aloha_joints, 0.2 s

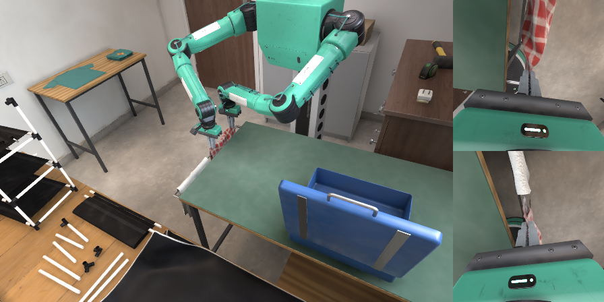R joints 77 31 -109 94 -105 65 -123, 558 -135 757, 0 0 -100, 21 -98 0, 3. L joints 61 -6 -100 89 60 -85 113, 373 -175 755, 0 1 -100, 23 -97 -1, 2. Torso joints 652. Base. Camera 1196 707 1610, -50 -58 -65, -69 72 -11
[1.057, -0.108, -1.747, 1.558, 1.053, -1.478, 1.968, 0.02, 1.344, 0.536, -1.906, 1.645, -1.829, 1.142, -2.154, 0.03, 0.652, 0.000, 0.000, 0.000]

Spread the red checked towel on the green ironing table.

[1.069, -0.101, -1.733, 1.582, 1.062, -1.489, 1.966, 0.00, 1.359, 0.541, -1.900, 1.662, -1.819, 1.157, -2.149, 0.05, 0.652, 0.000, 0.000, 0.000]
